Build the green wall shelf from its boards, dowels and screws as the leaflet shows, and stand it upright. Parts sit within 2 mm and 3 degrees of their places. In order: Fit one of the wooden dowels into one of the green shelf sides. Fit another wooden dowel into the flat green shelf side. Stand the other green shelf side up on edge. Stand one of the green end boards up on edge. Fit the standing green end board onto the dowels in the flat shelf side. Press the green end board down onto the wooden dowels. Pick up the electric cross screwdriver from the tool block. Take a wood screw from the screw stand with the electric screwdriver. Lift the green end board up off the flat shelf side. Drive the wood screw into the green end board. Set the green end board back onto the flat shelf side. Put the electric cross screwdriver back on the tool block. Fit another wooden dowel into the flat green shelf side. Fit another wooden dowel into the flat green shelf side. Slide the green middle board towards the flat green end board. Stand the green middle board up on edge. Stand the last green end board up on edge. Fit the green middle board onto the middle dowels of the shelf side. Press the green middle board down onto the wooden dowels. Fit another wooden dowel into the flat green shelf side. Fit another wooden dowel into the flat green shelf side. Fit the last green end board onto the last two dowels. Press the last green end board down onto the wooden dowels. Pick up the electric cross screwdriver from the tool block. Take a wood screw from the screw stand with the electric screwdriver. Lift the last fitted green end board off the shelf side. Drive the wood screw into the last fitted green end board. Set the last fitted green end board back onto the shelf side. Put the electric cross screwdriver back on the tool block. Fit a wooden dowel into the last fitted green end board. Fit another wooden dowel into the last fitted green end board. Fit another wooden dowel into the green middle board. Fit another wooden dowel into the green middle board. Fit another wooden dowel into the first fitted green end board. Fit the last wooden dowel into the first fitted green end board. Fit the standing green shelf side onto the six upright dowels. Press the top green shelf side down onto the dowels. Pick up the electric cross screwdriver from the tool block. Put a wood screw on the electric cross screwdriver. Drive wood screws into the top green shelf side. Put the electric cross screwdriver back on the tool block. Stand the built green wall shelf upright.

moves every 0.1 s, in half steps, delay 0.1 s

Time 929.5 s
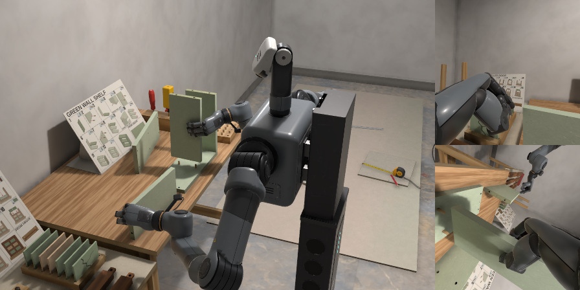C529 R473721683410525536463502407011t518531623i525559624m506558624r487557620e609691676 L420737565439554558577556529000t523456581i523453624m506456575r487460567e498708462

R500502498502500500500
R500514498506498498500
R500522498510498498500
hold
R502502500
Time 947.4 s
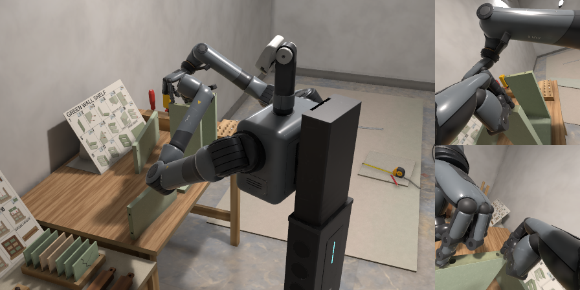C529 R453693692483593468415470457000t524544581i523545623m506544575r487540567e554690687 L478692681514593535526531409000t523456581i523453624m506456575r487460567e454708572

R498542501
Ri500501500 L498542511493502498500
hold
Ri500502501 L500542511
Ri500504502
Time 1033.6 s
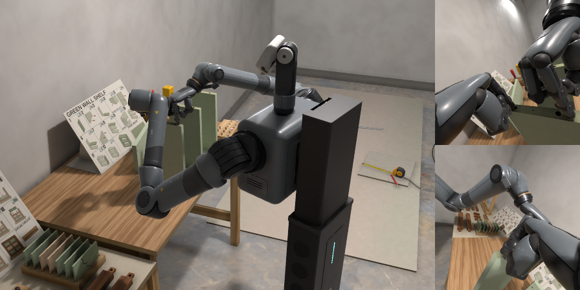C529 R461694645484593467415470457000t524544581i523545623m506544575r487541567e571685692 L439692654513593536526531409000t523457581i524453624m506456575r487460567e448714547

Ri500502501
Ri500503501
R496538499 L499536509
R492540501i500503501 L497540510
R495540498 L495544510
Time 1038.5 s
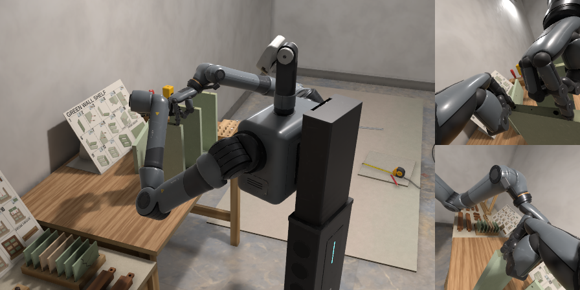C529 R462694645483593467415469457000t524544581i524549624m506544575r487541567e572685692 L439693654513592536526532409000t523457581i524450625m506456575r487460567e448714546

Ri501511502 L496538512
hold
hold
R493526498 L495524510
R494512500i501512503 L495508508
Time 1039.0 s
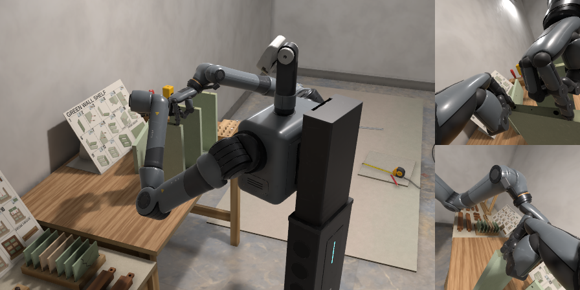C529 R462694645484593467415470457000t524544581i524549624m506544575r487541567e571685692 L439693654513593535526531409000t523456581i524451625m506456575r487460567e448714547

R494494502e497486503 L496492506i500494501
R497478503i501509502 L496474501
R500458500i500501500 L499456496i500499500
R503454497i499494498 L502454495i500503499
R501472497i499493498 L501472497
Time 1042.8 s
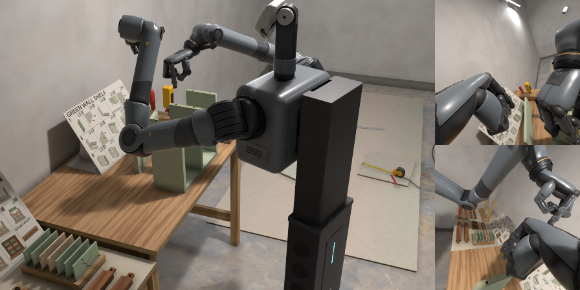C529 R461656646486593466414472457000t524544581i524548624m506544575r487541567e569650692 L438632654514593533526529408000t523456581i523453624m506456575r487460567e439665559

hold
L500500500
hold
hold
B499500498
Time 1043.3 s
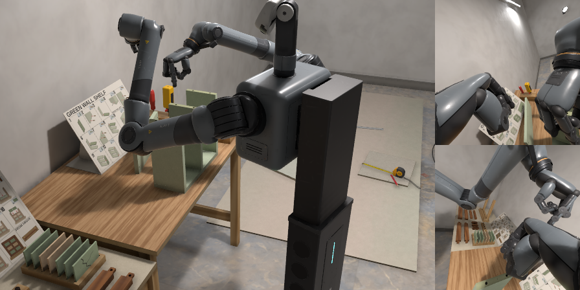C529 R461656646487593466414472457000t524544581i524548624m506544575r487541567e569650692 L438632655514593533526529408000t523456581i523453624m506456575r487460567e439665559

B497500490
R502500499 B494500478
B491500464
R508498503 L508498503 B489501453
B486501444
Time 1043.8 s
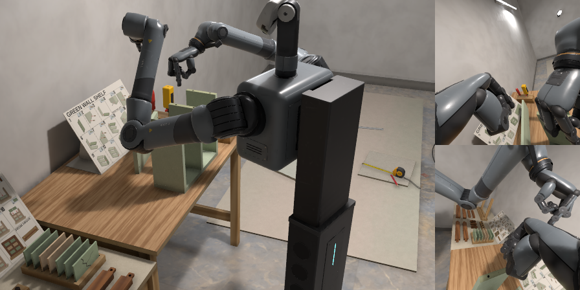C529 R469656650484593468411472463000t524544581i524548624m506544575r487541567e584650688 L447632661517593532519529406000t523456581i523453624m506456575r487460567e442665568

B484501437
B482501431
L501498497 B481501425
B479502422
B479502419
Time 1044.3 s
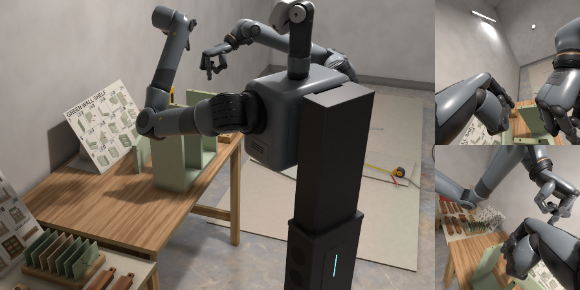C529 R500656663477593472405472486000t524544581i524548624m506544575r487541567e621650670 L480632678524593527495529404000t523456581i523453624m506456575r487460567e453665590

B479502420
B480502423
R499500499 L499500499 B481502428
B482501433
B484501441
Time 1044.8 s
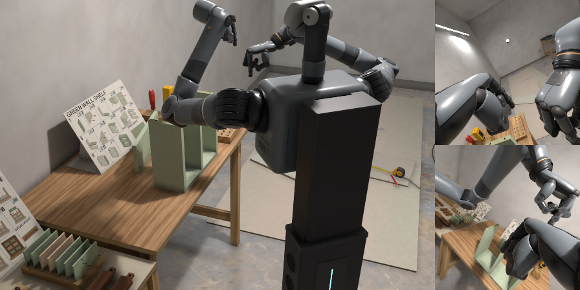C529 R538656667470593480405472514000t524544581i524548624m506544575r487541567e655650640 L524632687530593519468529410000t523456581i523453624m506456575r487460567e471665610

B486501448
L496500500 B489501457
R497500501 B492501469
B495501481
B498500492
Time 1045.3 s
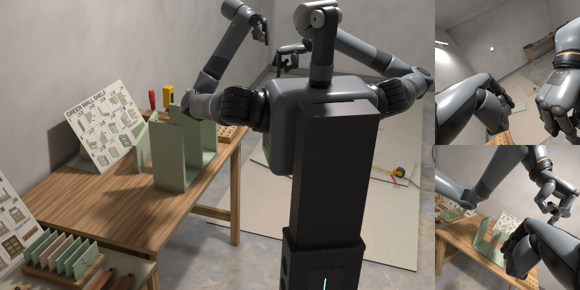C529 R559656664467593486409472529000t524544581i524548624m506544575r487541567e668650621 L549632686533593514454529416000t523456581i523453624m506456575r487460567e482665618

R493500501 L493500501 B502500497
B509500496
B516500492
B523500486
B529500481
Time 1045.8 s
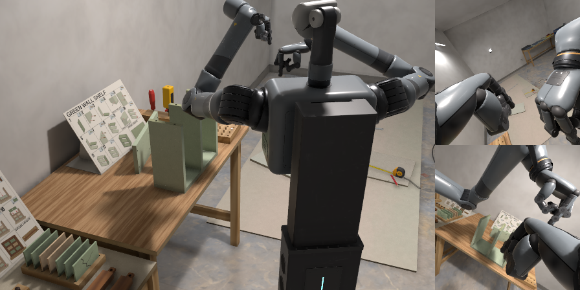C529 R560656668467593487409472531000t524544581i524548624m506544575r487541567e669650625 L550631690534593513452529417000t523456581i523453624m506456575r487460567e483665626

B535500478
R503502503 L503502503 B541499476
B547499473
B552499471
B556498470
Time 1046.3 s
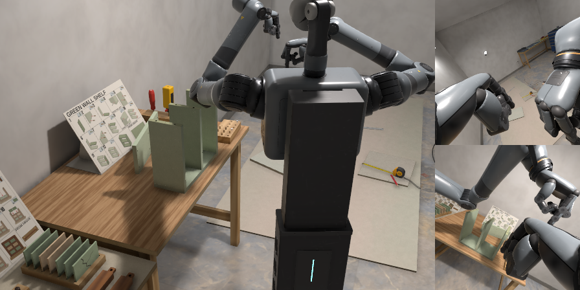C529 R570656690466593489412472538000t524544581i524548624m506544575r487541567e676650639 L562632713535593510445529421000t523456581i523453624m506456575r487460567e491665656

B559498467
R502500501 B562498466
B565498466
B567497464
L502500500 B568497463
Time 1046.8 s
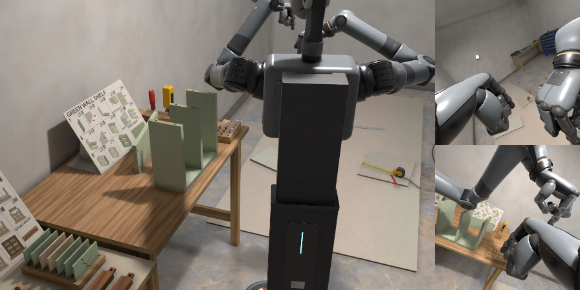C529 R589656722465593494417472549000t524544581i524548624m506544575r487541567e688650658 L584632747536593506436529429000t523456581i523453624m506456575r487460567e506665699

B568497464
B568498466
B567498467
B565498466
B562498466
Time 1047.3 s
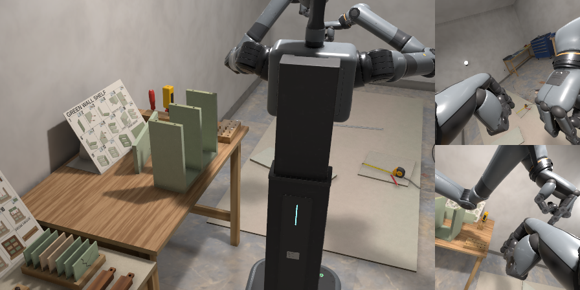C529 R613656755464593498425472560000t524544581i524548624m506544575r487541567e703650678 L612632780536593501427529438000t523456581i523453624m506456575r487460567e529665743

B559498469
B555498471
B551498474
B546499477
B541499481
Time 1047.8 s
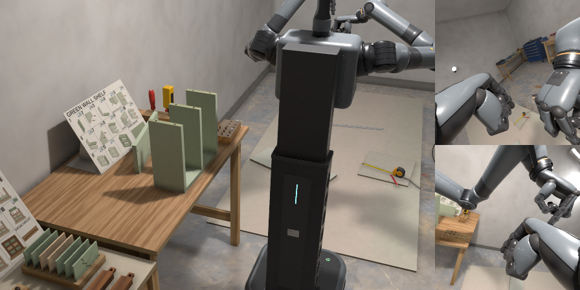C529 R638656779464593502432472568000t524544581i524548624m506544575r487541567e716650692 L639632804536593497420529447000t523456581i523453624m506456575r487460567e550665775

B535499482
L496498496 B529499485
R498498496 B522499489
B515499493
B508499496
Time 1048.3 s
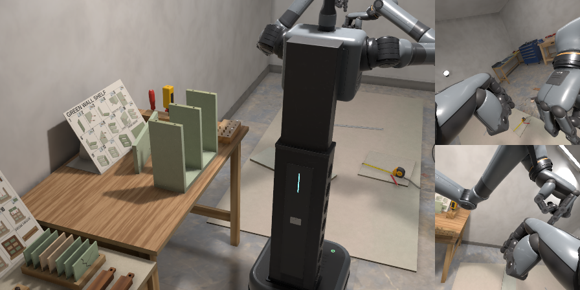C529 R651656791464593504436472572000t524544581i524548624m506544575r487541567e724650698 L654632815535593495417528452000t523456581i523453624m506456575r487460567e562665790

B503499501
B500499507
B499499514
B500499523
L498500502 B500499531
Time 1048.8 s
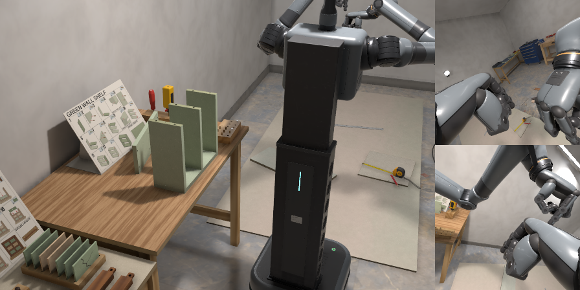C529 R648656792464593504434472570000t524544581i524548624m506544575r487541567e723650704 L650632817536593496419529450000t523456581i523453624m506456575r487460567e558665789

B500499540
R496500502 L496500502 B500499547
B500499553
L496500498 B500499559
B500499564
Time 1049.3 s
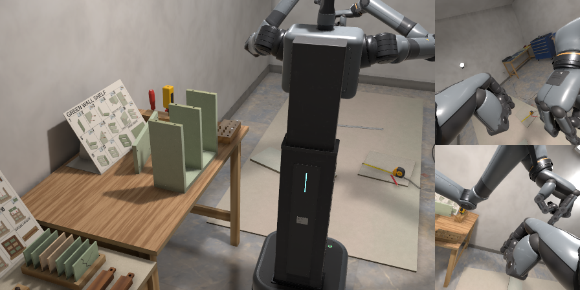C529 R628656800464593497424472558000t524544581i524548624m506544575r487541567e716650726 L626632824536593502428529437000t523456581i523453624m506456575r487460567e539665780

R498500500 L498500500 B500499570
B500499575
B501499578
B501499580
B501499583
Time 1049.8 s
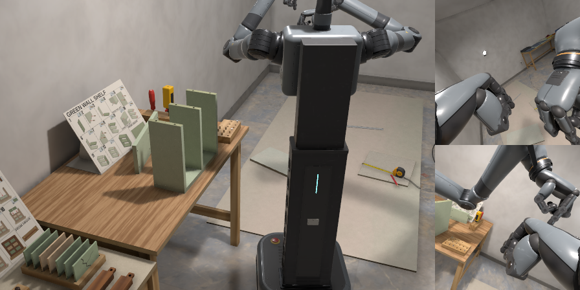C529 R594656803466593488411472535000t524544581i524548624m506544575r487541567e699650757 L586632826534593511448529420000t523456581i523453624m506456575r487460567e513665760

B501499584
L499498497 B501499585
B500499584
B500499583
B501499580
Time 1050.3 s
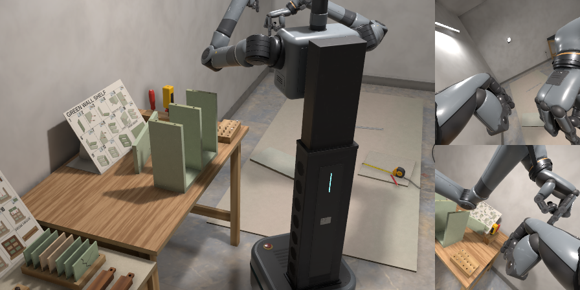C529 R556656796471593478404472506000t524544581i524548624m506544575r487541567e669650784 L540632815529593521475529407000t523456581i523453624m506456575r487460567e492665729

B501499577
B501499573
B501499568
B501499563
L503500500 B501499558
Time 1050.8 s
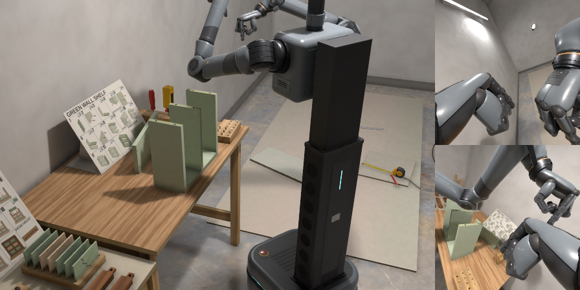C529 R525656780479593471406472480000t524544581i524548624m506544575r487541567e639650799 L505632794522593528502529404000t523456581i523453624m506456575r487460567e482665699

B501499551
B501499544
R504500503 B501499536
B501499528
L504498503 B501499521
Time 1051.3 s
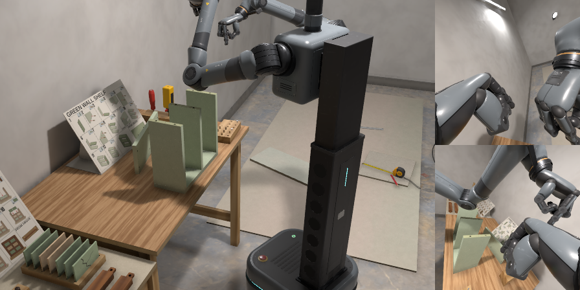C529 R509656766484593468411472464000t524544581i524548624m506544575r487541567e620650804 L487632776517593532518529406000t523456581i523453624m506456575r487460567e480665681

B501499513
R503500501
hold
L503500501
hold
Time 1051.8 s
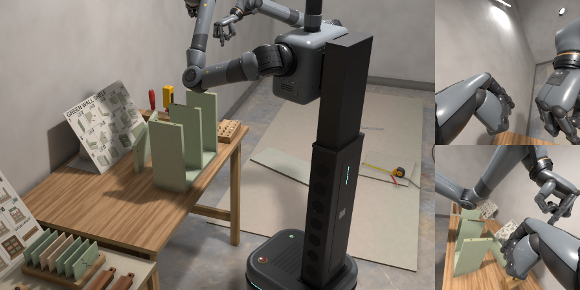C529 R507656763485593467412472461000t524544581i524548624m506544575r487541567e617650805 L484632773516593532521529407000t523456581i523453624m506456575r487460567e480665678

L500500500
hold
hold
hold
L500478500 B500500500
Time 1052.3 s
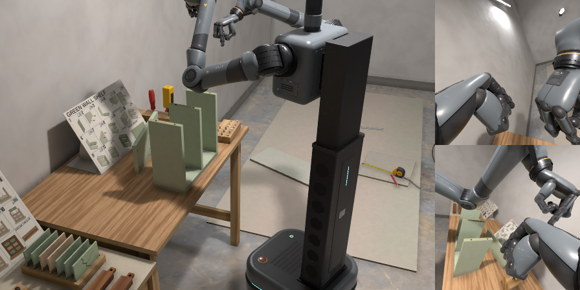C529 R507656763485593467412472461000t524544581i524548624m506544575r487541567e617650805 L484632773516593532521529407000t523456581i523453624m506456575r487460567e480665679

L500454500
L500432500
L502422499
L502430499
L499446498
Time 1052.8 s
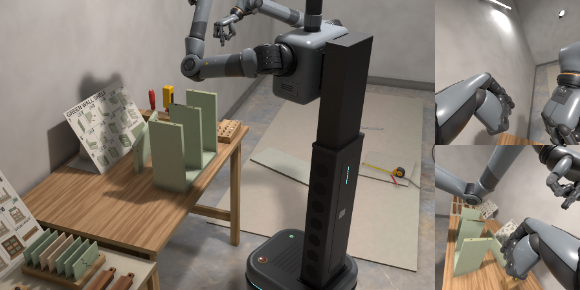C529 R507656763485593467412472461000t524544581i524548624m506544575r487541567e617650805 L484615773516593532521529406000t523456581i523453624m506456575r487460567e479652684

L499470498
hold
hold
hold
hold
L499504503
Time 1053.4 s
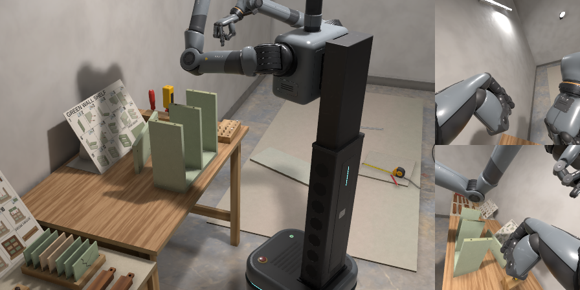C529 R507656763485593467412472461000t524544581i524548624m506544575r487541567e617650805 L484612773516593532521529406000t523456581i523453624m506456575r487460567e479649685

L493522505496504506500
L482554508492512517500e495512483
L468592511489522526500e491526465
L457626512485530532500e490534452
L452652505481536536500e490532446
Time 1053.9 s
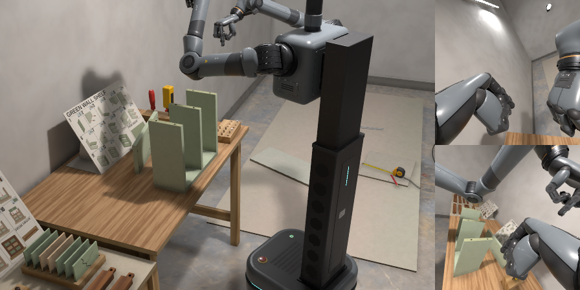C529 R507656763485593467412472461000t524544581i524548624m506544575r487541567e617650805 L478631776503597524502523403000t523456581i523453624m506456575r487460567e477654679

L450668495479540537500e492532440
L453672485480540535500e496534439
L459660476484538529500e499530446
L469634472487532521500e501524452
L481596476491524515500e500514465
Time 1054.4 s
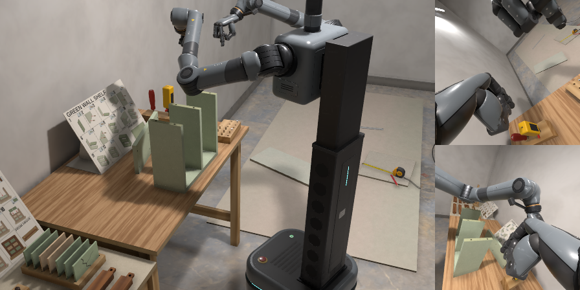C529 R507656763485593467412472461000t524544581i524548624m506544575r487541567e617650805 L465673772480597512464504407000t523456581i523453624m506456575r487460567e476662664

L492552486495512509500
L498518496497504503500
hold
L500498500
hold
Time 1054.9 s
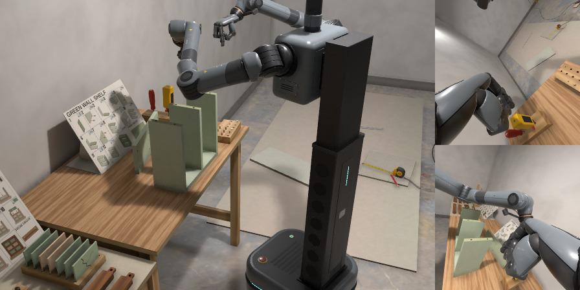C529 R507656763485593467412472461000t524544581i524548624m506544575r487541567e617650805 L464680770476597510459500409000t523456581i523453624m506456575r487460567e476663662

hold
hold
L500498500
hold
L500498500
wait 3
Lt500499503i500495501m500500501
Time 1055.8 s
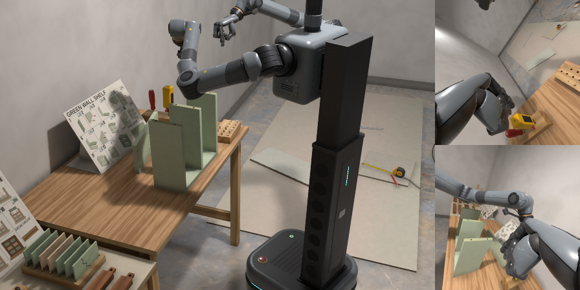C529 R507656763485593467412472461000t524544581i524548624m506544575r487541567e617650805 L463680770477597510459500409000t523456581i523453624m506456575r487460567e476663662

Lt499504522i502479505m500498515r500501508
Lt496524540i504459504m500484536r500494532
Lt494549538i505450499m500453546r498471551
Lt495552520i504461495m500441533r496444546
Lt498536503m500457514r495439523
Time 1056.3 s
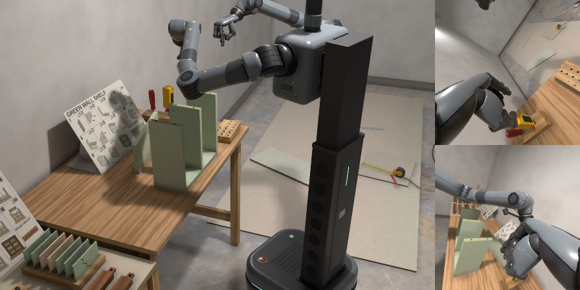C529 R507656763485593467412472461000t524544581i524548624m506544575r487541567e617650805 L463680770477597510459500409070t518496625i528402626m506417623r486435618e476663662

Lt499517497m500476501
Lr498481497
hold
Lt500499500i500501500m500501500r500499499
L492512506t500493502i499506501m500508500r501507500
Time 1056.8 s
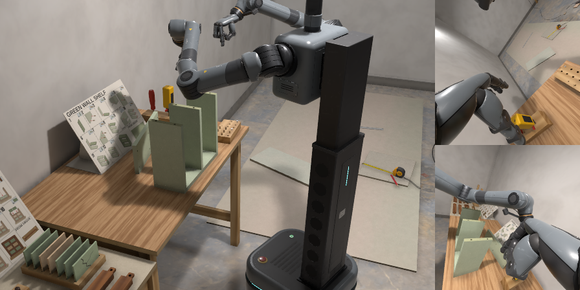C529 R507656763485593467412472461000t524544581i524548624m506544575r487541567e617650805 L463680770477597510459500409096t517513622i529394624m506394625r482394621e476663662

L481530517t500488502i499511501m500512500r501512500
L468552531t500490501i499514501m500512500r501512500
L456568540i499506500m500505500r500505500
L450574545t500497500i500505500m500505500r500505500
L450576545t500495500r500504500
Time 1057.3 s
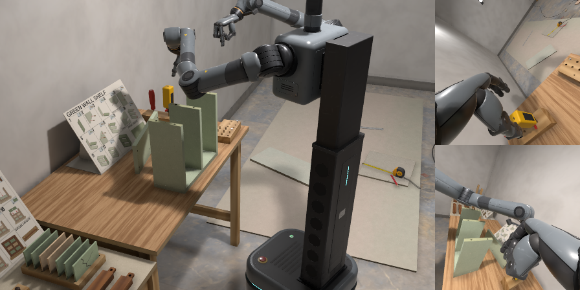C529 R507656763485593467412472461000t524544581i524548624m506544575r487541567e617650805 L454694779477597510459500409077t517501624i528408625m506407625r483406621e478666670

L459564537t500490501i500506501
L471548528t499500500i500501500r500501500
L483526516t500494500i500504500m500502500
L493510505t500502499i500498499m500501500
L498500501501500502500
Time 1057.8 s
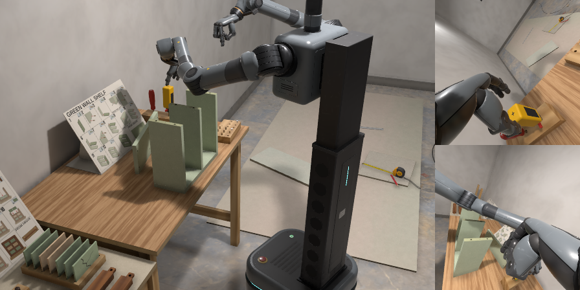C529 R507656763485593467412472461000t524544581i524548624m506544575r487541567e617650805 L447705786477597510459500409066t517494624i527413625m506411625r484410621e481666679

Lm500499500
Li500499500
hold
hold
L500502500
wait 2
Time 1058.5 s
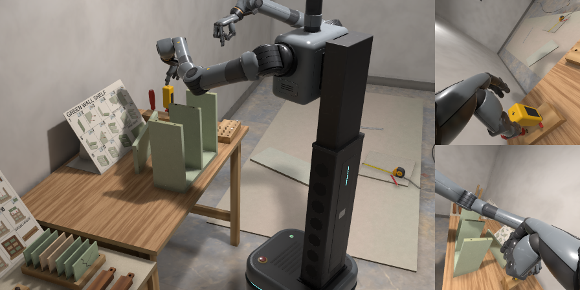C529 R507656763485593467412472461000t524544581i524548624m506544575r487541567e617650805 L447705786476597511459500409070t517496623i528410624m506410625r484410621e481666679

hold
L502520499500504500500
L503542497500508500500
L497558497
L487562501500502500500
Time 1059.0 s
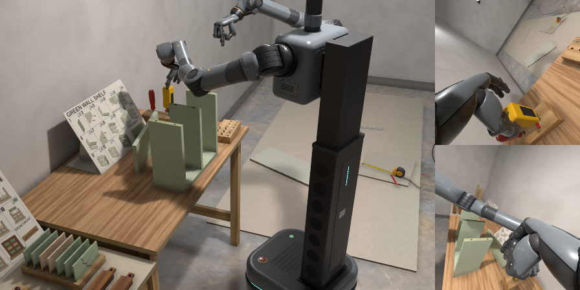C529 R507656763485593467412472461000t524544581i524548624m506544575r487541567e617650805 L447713786477597511456500410070t517496623i528410624m506410625r484410621e482669679

L484564504
L487562505
L490554507
L489542505
L491532504
